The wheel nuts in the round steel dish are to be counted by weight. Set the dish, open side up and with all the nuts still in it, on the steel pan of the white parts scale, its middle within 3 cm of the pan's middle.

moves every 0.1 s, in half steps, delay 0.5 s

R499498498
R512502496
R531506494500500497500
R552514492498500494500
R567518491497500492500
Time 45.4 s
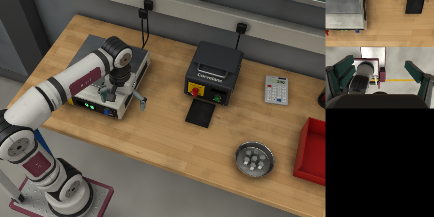C556 R463746420499600499593500464120e400689359

R581524490497500492500
R590528488498500491500
R597534487497500490500
R598534486497500490489
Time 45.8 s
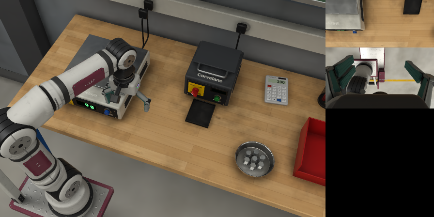C556 R468748419501600499593499464120e402688360

R597534487497500490500
R594536487497500487474
R594538487497500487500
R594540487497500490480
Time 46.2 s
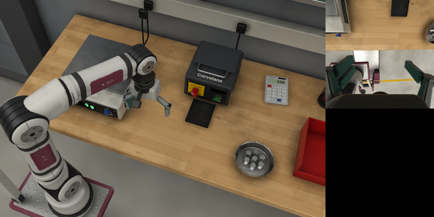C556 R486754417506600497593493464120e408688368

R594542487497500490500
R593546488499500488481
R591548489497500487500
R588548489497500487481
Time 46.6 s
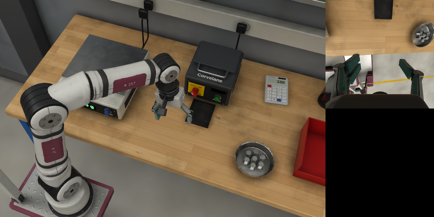C556 R509764414514599494592485465093e422689381

R585552489497500490500
R583556488497500490480
R579562491499500488500
R572566491499500488484
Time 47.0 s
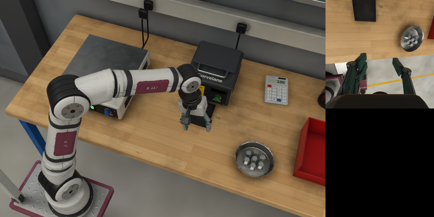C556 R527773412520598492591479465064e432693388

R562564492498500491500
R549558494498500494500
R535546496
R522536498
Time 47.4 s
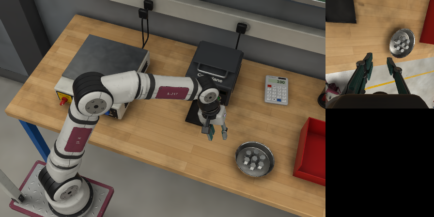C556 R546786410527596489589471466033e446699396

R512520499
R503508500
R497500500
R497498500
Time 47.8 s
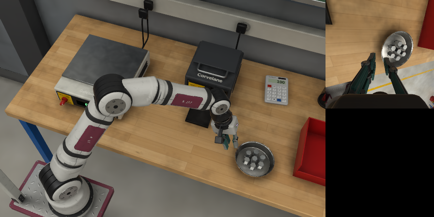C556 R560801409531594487588466466022e460709402

hold
hold
hold
hold
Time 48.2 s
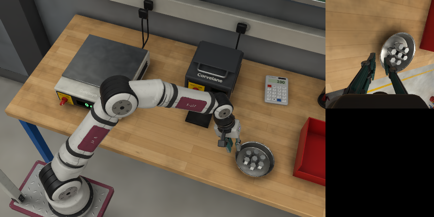C556 R561805408531594487588466466022e462711402

hold
R496494498
hold
R498494497
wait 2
R503506495
R510518490
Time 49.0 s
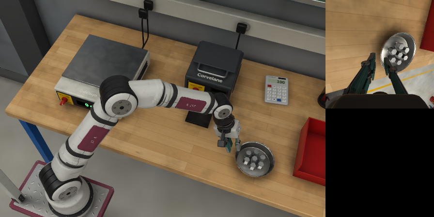C556 R561804408532594487588466466022e462711402

R514530489
R514534489
R513532490
R508526494
R505518496
R503512498
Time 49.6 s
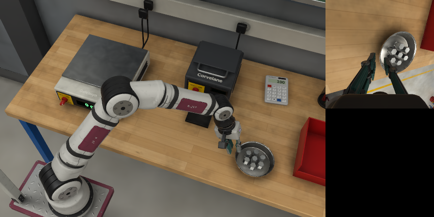C556 R563807407532594487588466466022e465713402

R502506496
R500502497
hold
hold
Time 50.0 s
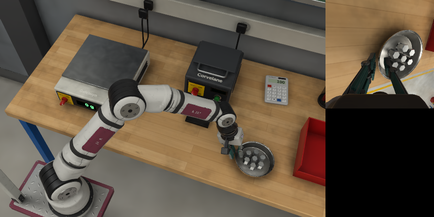C556 R565815406531594487588466466022e469716403

R499496498502500499478
hold
hold
hold
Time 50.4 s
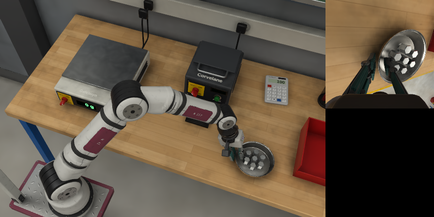C556 R566817405532594487588466466022e470717403

hold
R497488500500500500500
R497482500
R499472498
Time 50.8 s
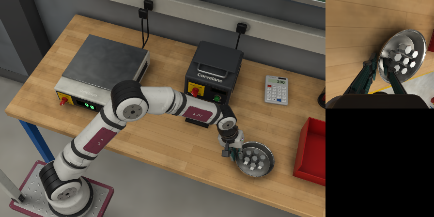C556 R566817405532594488588466466003e470717403

R499460498
R496450501
R494442502
R494442502
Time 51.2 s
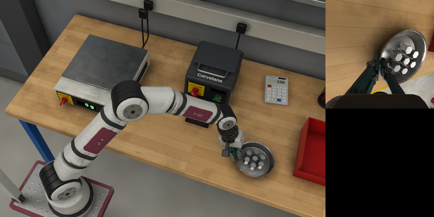C556 R566816406530595488588467466003e470717402

R492446503
R492458503
R494466502499500496500
R496478498
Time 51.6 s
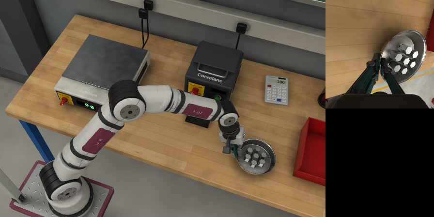C556 R565808406530595488588467466003e467714401

hold
hold
hold
R489482506
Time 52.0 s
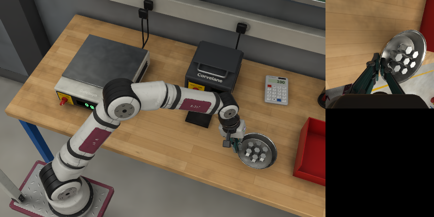C556 R564800407531594488588467466003e464711400

R481468512498500494500
R472456519
R465452523
R455446530
R444442539
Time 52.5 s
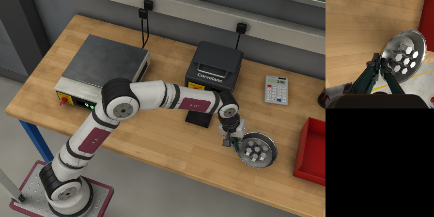C556 R564799407531594488588467466003e463710400

R433444548
R424450552
R419462556
R419472559
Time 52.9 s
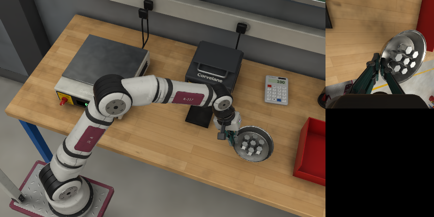C556 R558791411532594488588466466003e455705400

R416484561500498500500
R416490561
R414492562
R415492560
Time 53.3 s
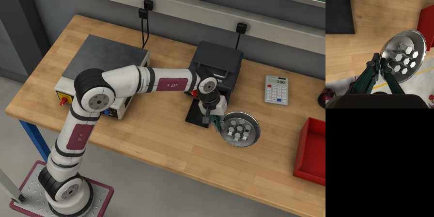C556 R543781422533594488587465466003e442699400

R413494561
R415494560
R417492560
R416494561
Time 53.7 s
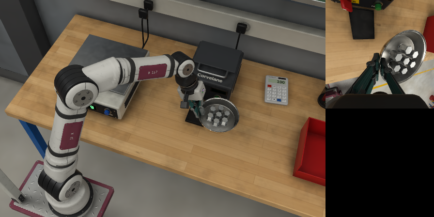C556 R525779436532594488588466467003e432695400

R416494561
R415492560
R415492560
R417494560499500498500
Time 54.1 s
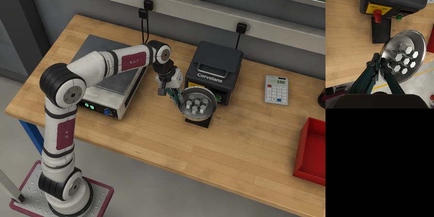C556 R506779449532594488588466466003e424694400

R416494561
R415494560
R415492560
R415494560
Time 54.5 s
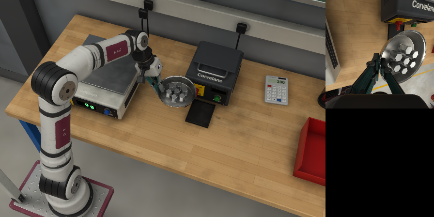C556 R490779461532594488588466466003e420694401

R416494561
R417494560
R416494558
R416492558
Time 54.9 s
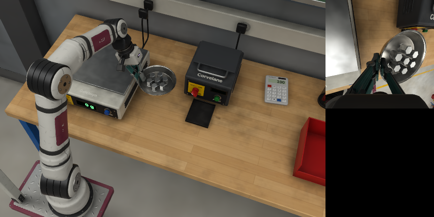C556 R470779476532594487588465466003e415695408

R416492561
R416494561
R422496556
R424498552
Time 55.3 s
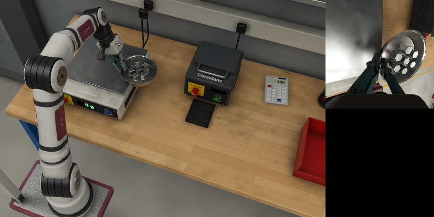C556 R451779490532594487588465466003e410699416

R436508545
R447518536
R466526524500500500500
R478526515
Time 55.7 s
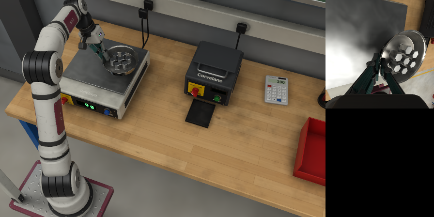C556 R432779504532594487588465467003e405705426

R489520506
R496512501
R499504498
R500500497
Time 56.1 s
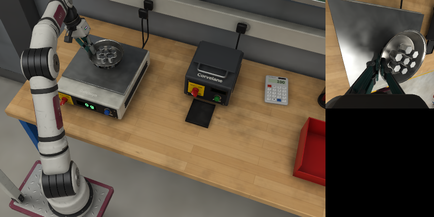C556 R419783513532594487588465467003e400712435

R500498497
hold
hold
hold
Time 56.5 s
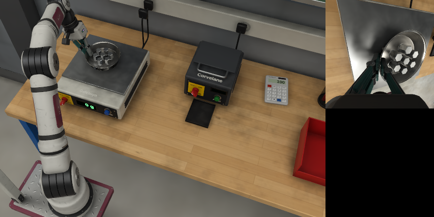C556 R417789515531594488588466466003e400713436

R502498496501500502516
hold
hold
hold
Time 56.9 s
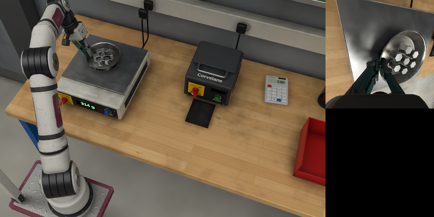C556 R417789515532594487588465467003e399714436

R497490500
R494480499
R490466500
R486452501
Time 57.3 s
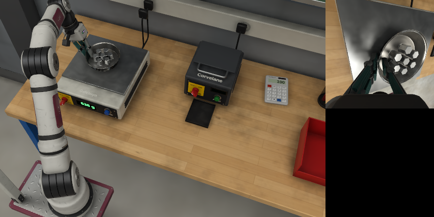C556 R417789515532594488588466466021e400713436

R481438495
R478426482
R479426470500500500540
R483436462500500500540
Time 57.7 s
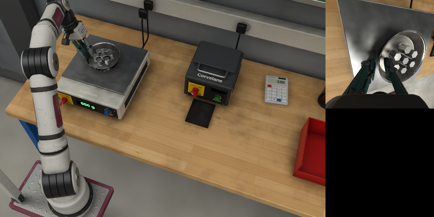C556 R416788515532594488588466466022e399713436

R486448463500500500540
R490458467500500500540
R493472478499500498540
R497484490499500498540
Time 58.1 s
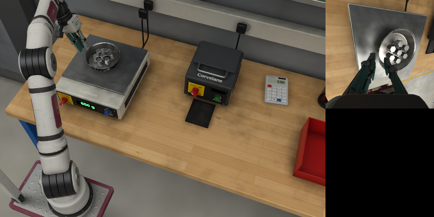C556 R412773514532594488588466466022e398710432

R500494497498500501520
hold
hold
hold
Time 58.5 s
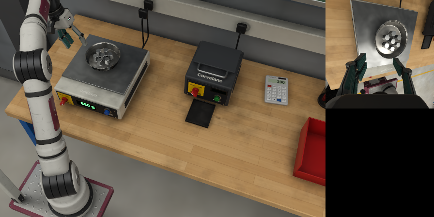C556 R409763507532594488588466466088e397705426

hold
R502498496
hold
R503496498
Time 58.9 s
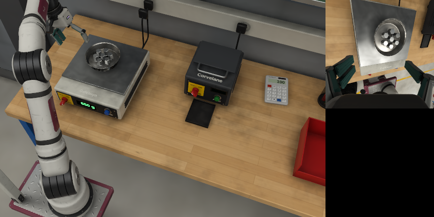C556 R409763506532594488588466467120e398705426

hold
hold
hold
hold
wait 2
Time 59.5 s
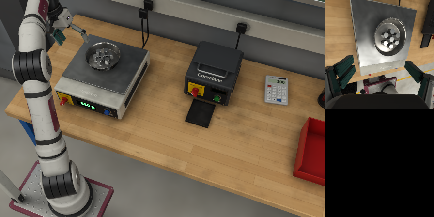C556 R409763506532594488588466467120e398705426

hold
hold
hold
hold
